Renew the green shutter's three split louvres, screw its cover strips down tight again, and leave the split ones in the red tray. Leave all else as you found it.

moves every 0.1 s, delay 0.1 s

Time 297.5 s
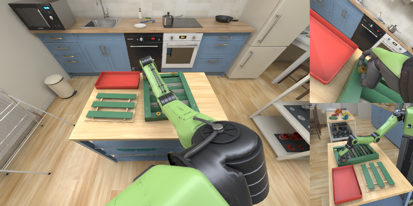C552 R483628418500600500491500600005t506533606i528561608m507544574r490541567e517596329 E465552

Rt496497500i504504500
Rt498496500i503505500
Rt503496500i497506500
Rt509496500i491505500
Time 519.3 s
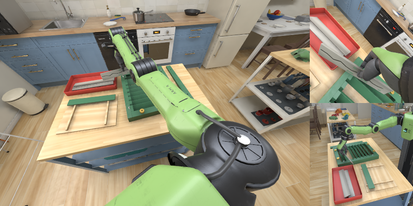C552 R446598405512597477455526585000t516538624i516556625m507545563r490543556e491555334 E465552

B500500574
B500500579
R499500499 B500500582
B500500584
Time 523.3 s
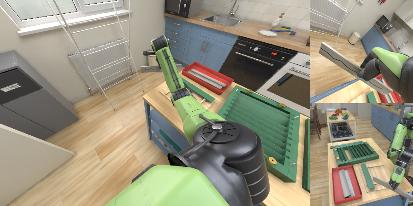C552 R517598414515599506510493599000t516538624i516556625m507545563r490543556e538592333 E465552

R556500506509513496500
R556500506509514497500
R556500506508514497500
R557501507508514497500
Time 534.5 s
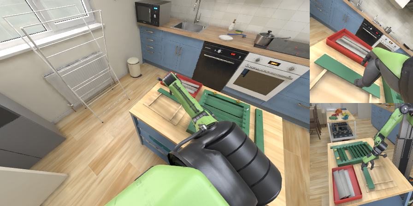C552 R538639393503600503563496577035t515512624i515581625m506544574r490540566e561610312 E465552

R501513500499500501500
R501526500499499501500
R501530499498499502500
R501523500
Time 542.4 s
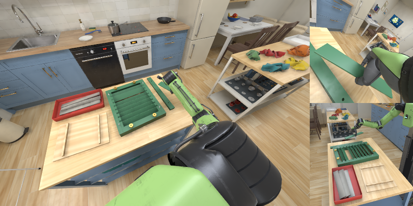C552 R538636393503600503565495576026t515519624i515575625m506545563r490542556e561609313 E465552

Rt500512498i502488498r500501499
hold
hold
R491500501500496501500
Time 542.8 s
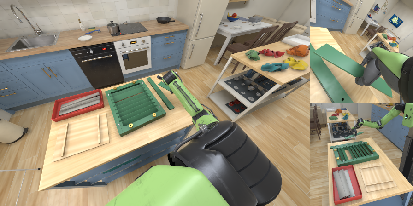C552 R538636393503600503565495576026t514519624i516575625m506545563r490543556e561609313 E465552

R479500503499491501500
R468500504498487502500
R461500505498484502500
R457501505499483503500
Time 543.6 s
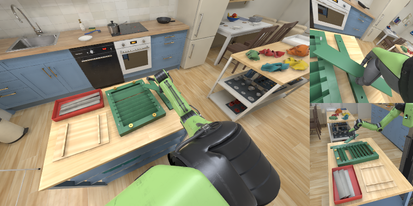C552 R510637396498600499530501595026t514519624i516575625m506545563r490543556e542613315 E465552

R453501506500482501500
R452501506500482501500
R451500506500482500500
R450500506500482500500
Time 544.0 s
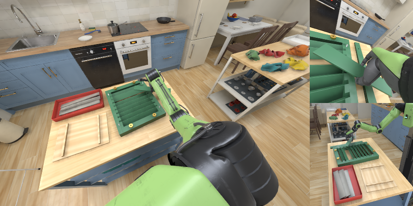C552 R491637399497600498504502600026t514519624i516575625m506545563r490543556e528612316 E465552

R449500506500482500500t502512498
R448501506500482500500
R447501506500482499500
R448501506501483499500
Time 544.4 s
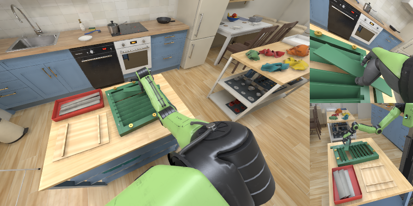C552 R470637401499600497478503598026t515519624i516575625m506545563r490543556e512606319 E465552

R449500505501483499500
R458500503501486499500
R469499502501490499500
R484500500501495500500
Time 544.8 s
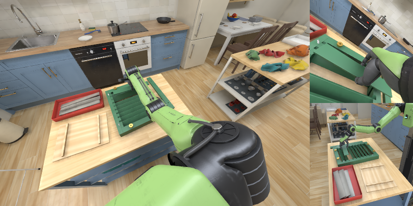C552 R451638403502600498457503590026t515519624i516575625m506545563r490543556e501596322 E465552

R494499500
hold
R500499500500500500500
R500500499
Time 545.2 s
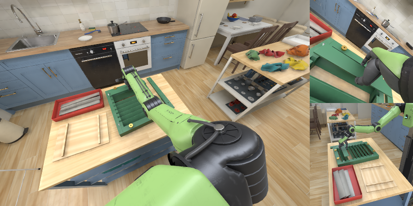C552 R448638404501600498455502589026t515519624i516575625m506545563r490543556e500596322 E465552

hold
B500500503
B500500507
B500500508
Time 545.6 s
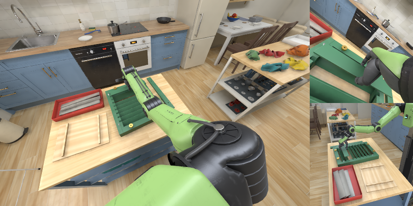C552 R448638403502600498455502589026t515519624i516575625m506545563r490543556e499596322 E465552

hold
hold
hold
R501501500
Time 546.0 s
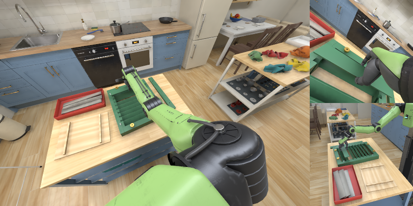C552 R448638403502600498455502589026t515519624i516575625m506545563r490543556e500596322 E465552

R501511500500501501500
R501522501501501501500
R501523501501501501500
R501516500
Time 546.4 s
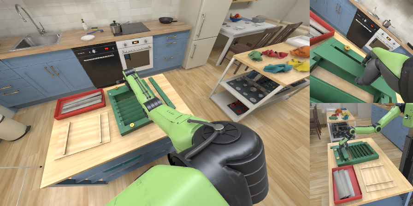C552 R449644404501600499455501590026t515519624i516575625m506545563r490543556e500597322 E465552

R500510500
R500506499
hold
R500501500
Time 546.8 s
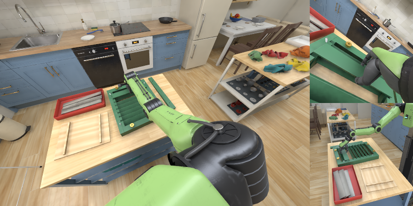C552 R449647404500600499456501590026t515519624i516575625m506545563r490543556e500598321 E465552

hold
hold
hold
R501499498507500504500
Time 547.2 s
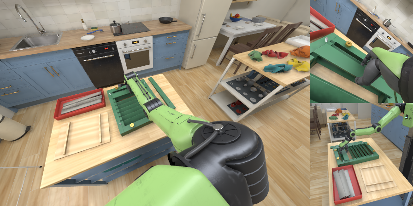C552 R449648404500600499456501590026t515519624i516575625m506545563r490543556e500597321 E465552

R502498497514499508500
R503499495517499510500t502512498i500488498
R502498495516500510500
R500499495511500508500
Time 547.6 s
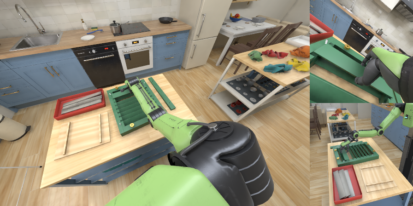C552 R449647403487597520456476587026t516519624i515575625m506545563r490543556e507610312 E465552

R498500497506500505500
hold
R498500499
hold
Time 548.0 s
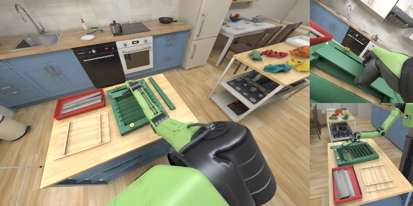C552 R448647403483595525457470585026t516519624i514575625m506545563r490543556e509613310 E465552

hold
R501500500
R502500501t501509499i502491499
Rt500503500i500497500
Rt500499500i500501500
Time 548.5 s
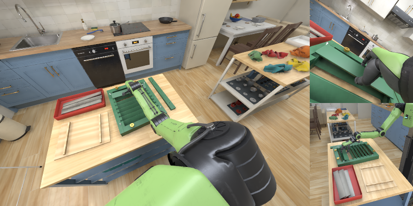C552 R449647403483595525458470585027t516518624i515575625m506545563r490543556e509613310 E465552

Rt500498500i499502500
Rt500497500i500503500
Rt500497500i500503500
Rm500499504r500498503
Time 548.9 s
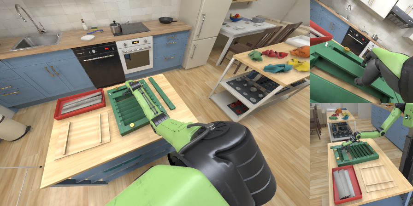C552 R449647403483595525458470585031t516515625i514578625m506545563r490543556e509613310 E465552

Rm500500506r500499505
R500500500499500499500i501500500m500500506r500499505
R498499502495500496500m500500506r500499506
R497498503490500492500m500499505r500499505
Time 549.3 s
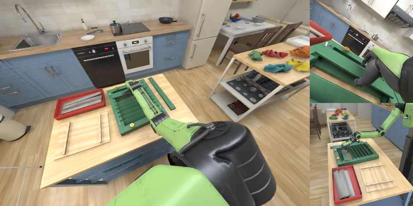C552 R449647403485596522457473586033t516514624i515579625m506544570r490542562e508611311 E465552

R496495503487499490500r500499504
R497494502487499490500m500500502
R497494503489500493500
R497495505491500495500
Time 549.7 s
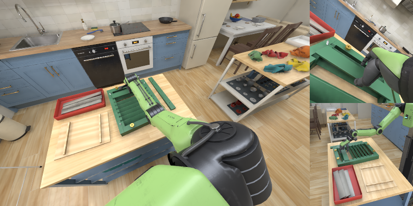C552 R448645404498600505454494589032t516514624i515579625m506544574r490541565e502601319 E465552

R496496507494500497500
R496499508
R497503505
R500504502
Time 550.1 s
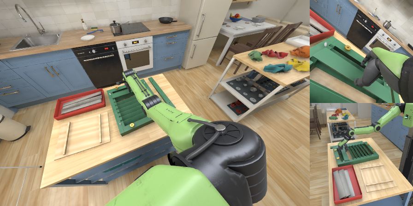C552 R446645406500600500454501589032t516514624i515579625m506544574r490541565e498593324 E465552

R501503500502500501500
R502502499504500502500
R502501498505500502500t499500500
R503500498505500503500t499501500
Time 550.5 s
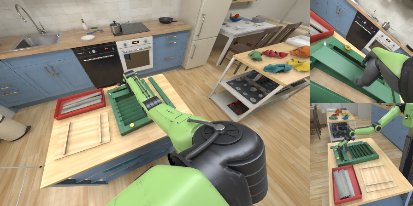C552 R447645406498600504454496589033t516514625i515579625m506544574r490541565e500597322 E465552

R503500497507500504500
R503501495509500505500
R503502494509499505500
R502502495509499505500t499500500
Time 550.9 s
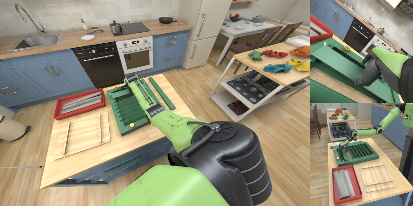C552 R448645405492599515454483587032t515515624i515579625m506544574r490541565e504606316 E465552

R502502496507499504500
R502503496505500503500
hold
R500501499500500500500
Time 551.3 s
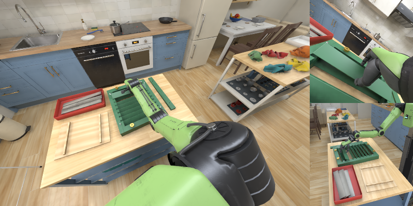C552 R449646403487597522455475586032t515514624i515579625m506544574r490541565e507610312 E465552

R499493501496500498500
R498487501492501495500
R498480501489501493500
R499480500487501492500
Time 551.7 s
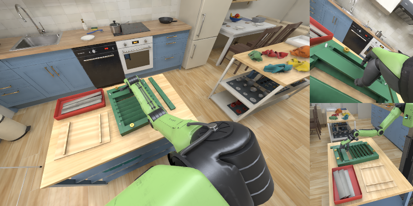C552 R448641403493599513454486588032t515514624i515579625m506544574r490541565e504605316 E465552

R500485499491500495500
R500494499
hold
R500500500500500500500
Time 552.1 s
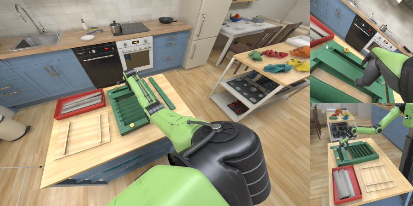C552 R449637403498600505454495589032t515514624i515579625m506544574r490541565e502601319 E465552

R500501501t501498500i500502500
R499506502497501499500
R499512503495502499500t500498500
R499516503496502499500
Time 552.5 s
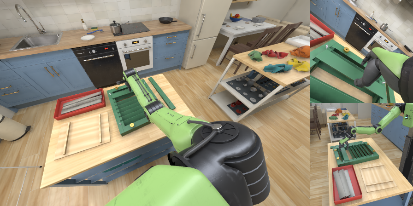C552 R448640404499600501456498590035t515513624i515581625m506544574r490541565e501598321 E465552

R500517501
R500514500
R500511499500500500500
R500508500
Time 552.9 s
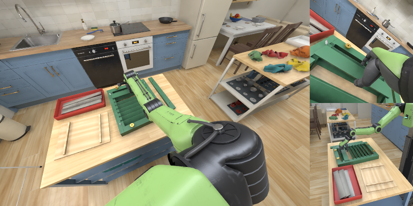C552 R448646404499600499456500590035t515512624i515581625m506544574r490541565e500598321 E465552

R500505500
hold
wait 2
R500500500t500505500i500495500
hold
